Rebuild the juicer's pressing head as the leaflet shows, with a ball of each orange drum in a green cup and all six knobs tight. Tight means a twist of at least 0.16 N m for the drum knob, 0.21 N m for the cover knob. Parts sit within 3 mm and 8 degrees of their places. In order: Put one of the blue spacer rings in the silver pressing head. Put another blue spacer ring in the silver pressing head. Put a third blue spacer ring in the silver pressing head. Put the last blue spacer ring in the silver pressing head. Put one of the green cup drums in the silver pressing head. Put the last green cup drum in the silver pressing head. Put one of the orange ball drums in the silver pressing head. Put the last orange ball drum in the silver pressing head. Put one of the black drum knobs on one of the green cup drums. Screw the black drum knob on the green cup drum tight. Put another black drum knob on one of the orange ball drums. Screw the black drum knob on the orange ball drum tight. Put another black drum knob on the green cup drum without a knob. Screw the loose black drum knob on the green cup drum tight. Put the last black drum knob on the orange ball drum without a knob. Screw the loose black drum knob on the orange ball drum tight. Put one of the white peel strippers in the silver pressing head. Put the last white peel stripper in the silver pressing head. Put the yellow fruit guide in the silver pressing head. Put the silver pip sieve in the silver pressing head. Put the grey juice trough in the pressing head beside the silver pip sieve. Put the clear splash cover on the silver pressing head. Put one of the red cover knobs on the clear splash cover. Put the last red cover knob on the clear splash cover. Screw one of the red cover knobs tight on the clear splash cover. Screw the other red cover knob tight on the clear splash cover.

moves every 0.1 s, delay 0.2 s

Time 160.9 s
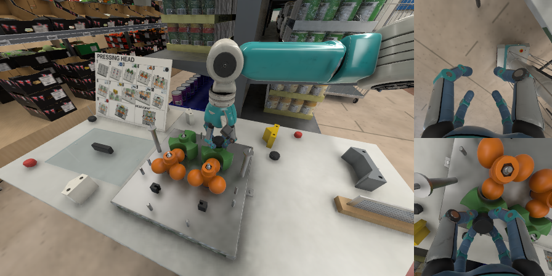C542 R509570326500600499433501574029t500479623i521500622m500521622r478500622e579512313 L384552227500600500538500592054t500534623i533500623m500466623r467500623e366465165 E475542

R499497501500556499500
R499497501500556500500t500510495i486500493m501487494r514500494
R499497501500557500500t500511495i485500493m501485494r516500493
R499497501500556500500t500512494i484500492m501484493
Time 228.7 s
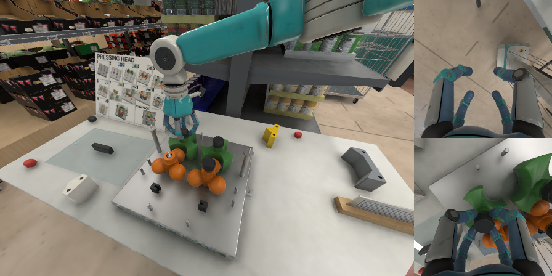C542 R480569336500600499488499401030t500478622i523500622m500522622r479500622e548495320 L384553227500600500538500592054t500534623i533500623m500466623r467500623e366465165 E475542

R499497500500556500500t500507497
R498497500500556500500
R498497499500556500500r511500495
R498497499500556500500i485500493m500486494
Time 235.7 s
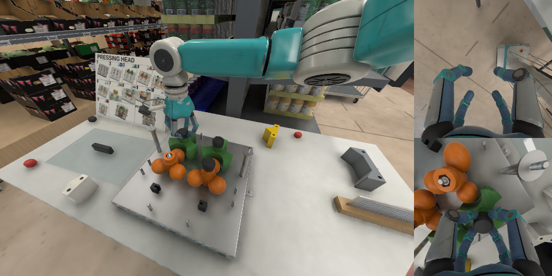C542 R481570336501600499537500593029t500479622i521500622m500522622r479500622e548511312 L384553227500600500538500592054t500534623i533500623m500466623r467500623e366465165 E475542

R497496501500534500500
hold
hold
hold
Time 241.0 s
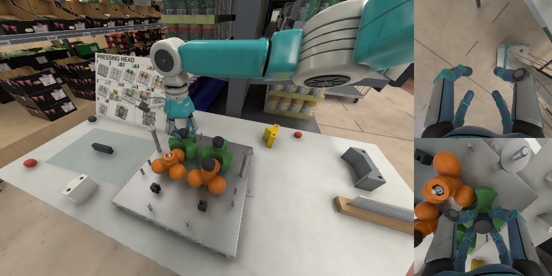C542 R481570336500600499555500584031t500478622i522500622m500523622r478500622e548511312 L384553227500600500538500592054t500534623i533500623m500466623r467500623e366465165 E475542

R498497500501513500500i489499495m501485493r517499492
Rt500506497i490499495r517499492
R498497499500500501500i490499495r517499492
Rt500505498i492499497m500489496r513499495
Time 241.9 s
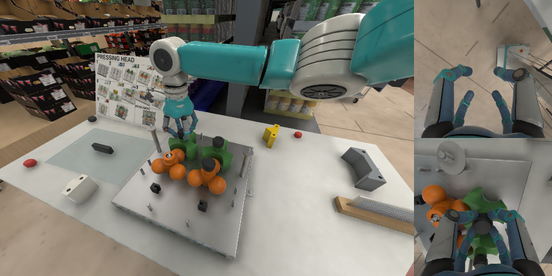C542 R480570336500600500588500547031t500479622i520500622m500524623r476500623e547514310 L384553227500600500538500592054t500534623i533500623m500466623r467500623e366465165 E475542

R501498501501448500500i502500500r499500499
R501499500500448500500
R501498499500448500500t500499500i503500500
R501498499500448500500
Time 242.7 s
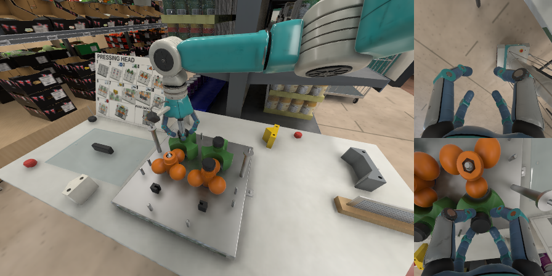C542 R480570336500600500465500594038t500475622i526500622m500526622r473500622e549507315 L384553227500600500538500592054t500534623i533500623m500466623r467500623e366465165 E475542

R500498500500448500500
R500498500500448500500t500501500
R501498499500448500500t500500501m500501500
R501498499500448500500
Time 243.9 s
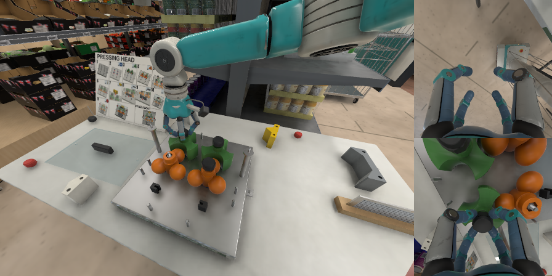C542 R480570336500600500400500492029t500478622i522500622m500520621r480500621e548501318 L384553227500600500538500592054t500534623i533500623m500466623r467500623e366465165 E475542

R499498498500558500500m500483491
R497497496500558500500i475500487m500486492r513500493e499507496
R498497498500554500500i480500490r516500493e500506496
R499498499500536500500m500485492r518500491
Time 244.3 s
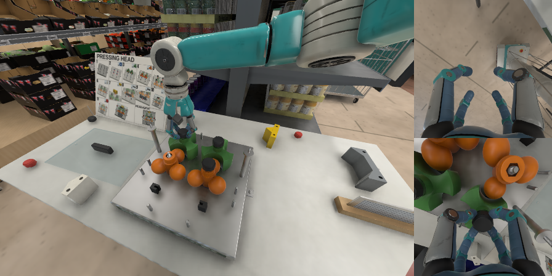C542 R480570336500600500427500568028t500477622i522500621m500518620r481500620e549505316 L384553227500600500538500592054t500534623i533500623m500466623r467500623e366465165 E475542

R500498498500515500500t500519491i483500492m500486493
R500498496i485500493m500488495
hold
Rt500515494i488500495m500492497r514500494
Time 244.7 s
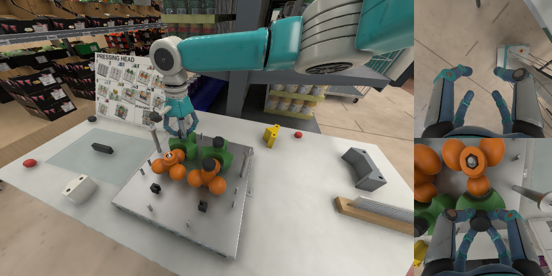C542 R480570336500600500469500595029t500474623i519500620m500517619r479500621e548506315 L384553227500600500538500592054t500534623i533500623m500466623r467500623e366465165 E475542

Rt500505498i496500498m500497498r505500498
Rt500499500i501500500m500501500r499500500
Rt500498500i502500500m500502500r498500500
hold
hold
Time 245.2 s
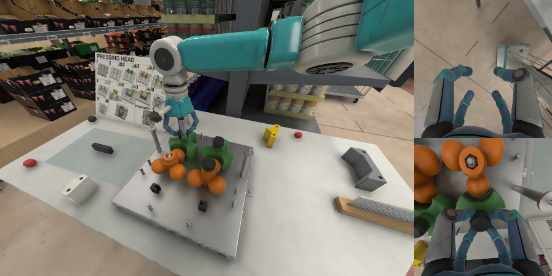C542 R480570336500600500470500595032t500472623i521500621m500518620r477500621e549506315 L384553227500600500538500592054t500534623i533500623m500466623r467500623e366465165 E475542

Rt500501500
R500498498m500499499r502500499
R500497498
R500491498m500498499r503500499
R500483499500499500500t500498500i502500500m500500499r501500499
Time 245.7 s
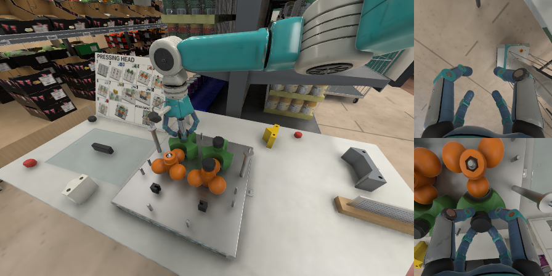C542 R480570336500600500470500595035t500473623i522500621m500520620r475500622e549506315 L384553227500600500538500592054t500534623i533500623m500466623r467500623e366465165 E475542

R500470499500492500500
R501462500500486500500i504500501m500502500r499500500
R501465502500484500500t500499500i505500501m500506502r496500501
R501473503500486500500t500496500i508500501m500510503r492500502
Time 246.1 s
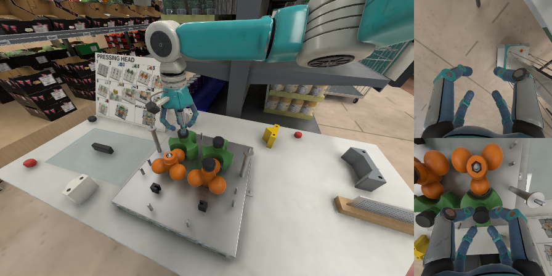C542 R480561336500600500463500593036t500471623i523500621m500520619r476500621e550504317 L384553227500600500538500592054t500534623i533500623m500466623r467500623e366465165 E475542

R502478504500488500500i508500501m500510503r492500502
R502483504500489500500i506500501m500508502
R501493504500491500500
R501502502500493500500t500499500
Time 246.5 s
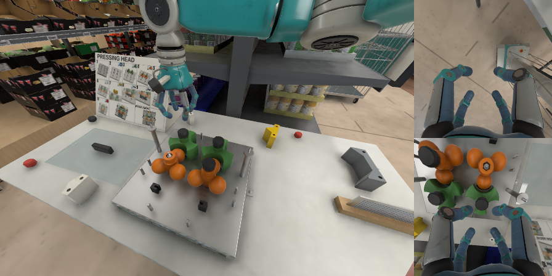C542 R481551337500600500445500584049t500467623i531500622m500530622r469500623e551498320 L384553227500600500538500592054t500534623i533500623m500466623r467500623e366465165 E475542

R501504500r499500500
Rm500501500
Ri501500500
hold
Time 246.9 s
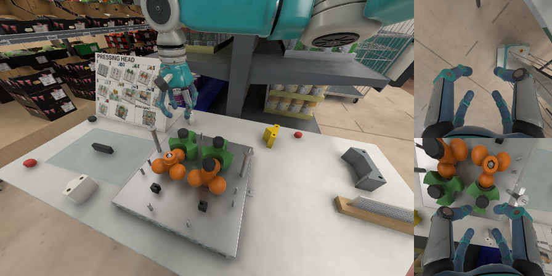C542 R481551338500600500438500579053t500466623i533500623m500533623r467500623e551497320 L384553227500600500538500592054t500534623i533500623m500466623r467500623e366465165 E475542

hold
B500500497
B500500492
B499500485
B498500479
B498499473
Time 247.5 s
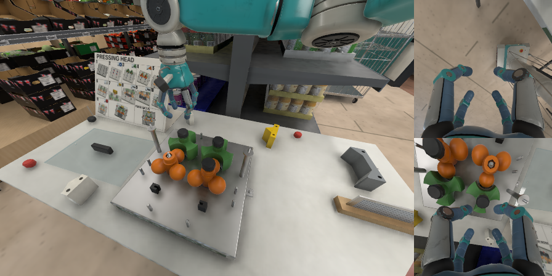C542 R481551338500600500438500579054t500466623i534500623m500533623r466500623e551497320 L384553227500600500538500592054t500534623i533500623m500466623r467500623e366465165 E475542

B498498469
L500499501 B498497464
B498496458
R501499500 B497495452
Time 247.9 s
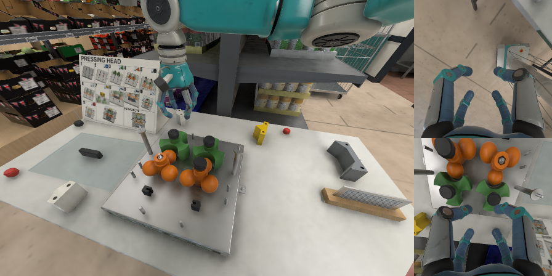C542 R481551338500600500439500579054t500466623i534500623m500534623r466500623e551497321 L384553227500600500538500592054t500534623i533500623m500466623r467500623e366465166 E475542

B497494448
B497493442
B496491438
R500499501 L500499501 B495490433
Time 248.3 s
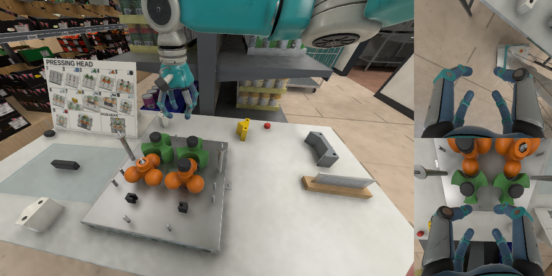C542 R481551338500600500439500579054t500466623i534500623m500534623r466500623e551497321 L384553227500600500538500592054t500534623i533500623m500466623r467500623e366465166 E475542

L501498500 B494488428
R501498500 B494486426
B493484422
L500499501 B493482419
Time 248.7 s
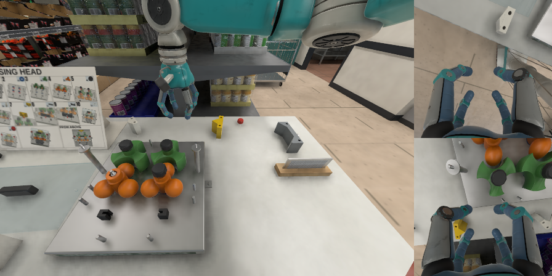C542 R481551338500600500439500579054t500466623i534500623m500534623r466500623e551497321 L384553227500600500538500592054t500534623i533500623m500466623r467500623e366465166 E475542

B493480415
R501499500 B493477414
B492475414
R501498500 B491473412
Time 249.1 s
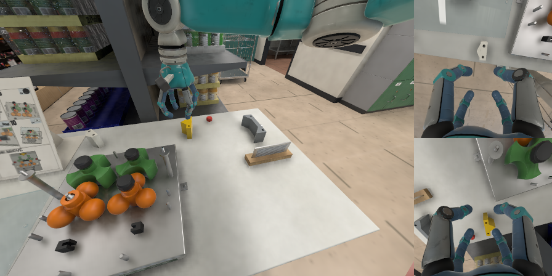C542 R481551338500600500439500579054t500466623i534500623m500534623r466500623e551497321 L384553228500600500538500592054t500534623i533500623m500466623r467500623e366465166 E475542

B491470410
B492467407
L501499501 B493464406
B493462405
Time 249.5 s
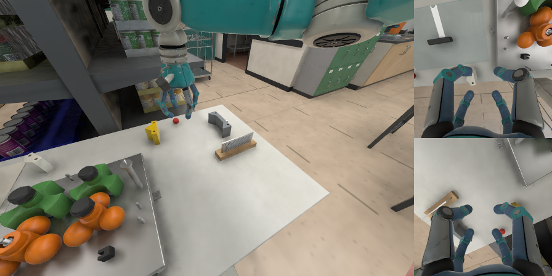C542 R481551338500600500439500579054t500466623i534500623m500534623r466500623e551497321 L384553228500600500538500592054t500534623i533500623m500466623r467500623e366465166 E475542

B494459403
R500498498 B496457398
B499454396
B501453399
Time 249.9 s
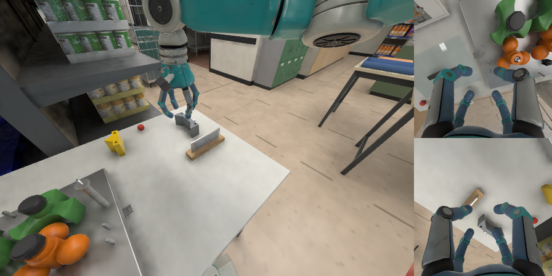C542 R481551338500600500438500579054t500466623i534500623m500534623r466500623e552497321 L385553228500600500538500592054t500534623i533500623m500466623r467500623e366466166 E475542

B502453412
B502450431
L500499496 B502446447
B501444449
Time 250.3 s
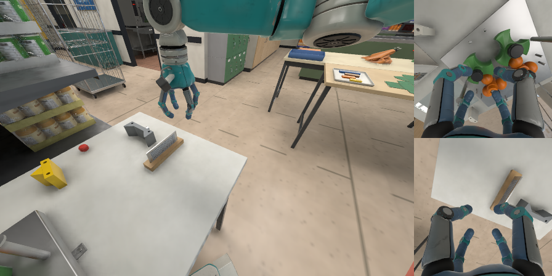C542 R482551338500600500439500579054t500466623i534500623m500534623r466500623e551497320 L384553228500600500538500592054t500534623i533500623m500466623r467500623e366466165 E475542

B500442441
B499441437
B500439444
B501437454
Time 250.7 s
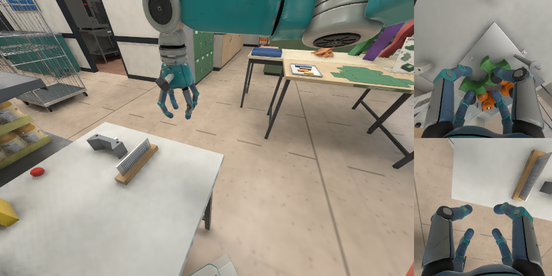C542 R481551338500600500438500579054t500466623i534500623m500534623r466500623e552497321 L385553227500600500538500592054t500534623i533500623m500466623r467500623e366466166 E475542

B501435464
B500433472
R499498499 B499431476
L501498498 B498429479
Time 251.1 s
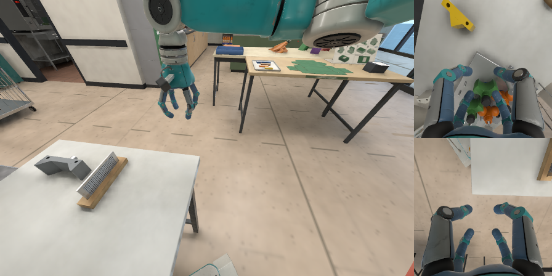C542 R482551338500600500439500579054t500466623i534500623m500534623r466500623e552497320 L385553227500600500538500592054t500534623i533500623m500466623r467500623e366466166 E475542

B498429477
R501497498 B497428469
B498427477
B499426493
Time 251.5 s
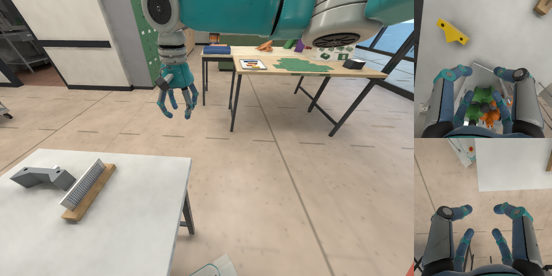C542 R481551338500600500438500579054t500466623i534500623m500534623r466500623e551497321 L385553227500600500538500592054t500534623i533500623m500466623r467500623e366465166 E475542

B499425501
L500498497
B495424509
B488425493
